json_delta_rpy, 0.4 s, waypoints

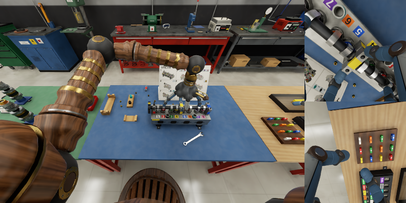R 502 -796 256, 0 0 -100, 74 -67 0, 39, tips 0 -29 179, 145 0 158, 0 29 178, -140 0 163. L 573 -106 172, -1 0 -100, -99 -16 1, 58, tips 0 38 178, 116 0 177, 1 -40 178, -116 0 177. Base. Head 10 48. Camera 114 9 692, 65 12 -75, 18 -98 0

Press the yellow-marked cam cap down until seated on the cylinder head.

{"right": {"position": {"x": -2.1, "y": 1.0, "z": 2.1}, "rotation": {"roll": -0.1, "pitch": 0.0, "yaw": 0.0}, "thumb": {"thumb_x": 0.0, "thumb_y": 0.1, "thumb_z": 0.0}, "index": {"index_x": -0.2, "index_y": 0.0, "index_z": 0.2}, "middle": {"middle_x": 0.0, "middle_y": -0.4, "middle_z": -0.1}, "ring": {"ring_x": -5.6, "ring_y": 0.0, "ring_z": -5.6}}, "left": {"position": {"x": 8.2, "y": -4.8, "z": -0.5}, "rotation": {"roll": 2.3, "pitch": 2.3, "yaw": 0.3}, "grip": 0.22, "thumb": {"thumb_x": 0.0, "thumb_y": -13.1, "thumb_z": -5.6}, "index": {"index_x": 0.2, "index_y": -0.2, "index_z": -0.1}, "middle": {"middle_x": 0.0, "middle_y": 24.0, "middle_z": -10.0}, "ring": {"ring_x": 0.3, "ring_y": 0.1, "ring_z": 0.1}}, "base": {"forward": 0.2, "left": -0.2, "turn_left": 0.0}}
